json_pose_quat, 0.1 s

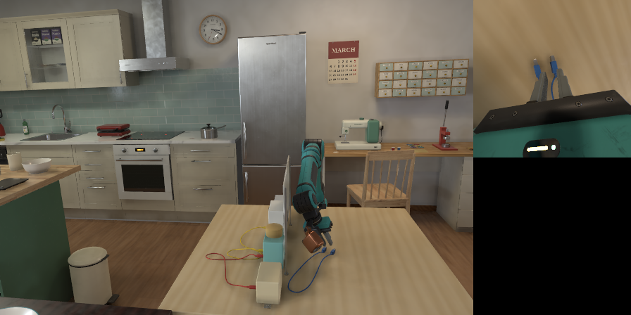R 888 243 54, -29 36 -89, 12 93 34, 19. Base. Camera 2348 537 776, -88 -43 -22, -43 90 -4
{"arm": {"position": [0.888, 0.243, 0.054], "rotation": [0.158, -0.034, -0.970, -0.180], "gripper": 0.019}, "base": [0.000, 0.000, 0.000]}

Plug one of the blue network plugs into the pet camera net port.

{"arm": {"position": [0.884, 0.247, 0.047]}}
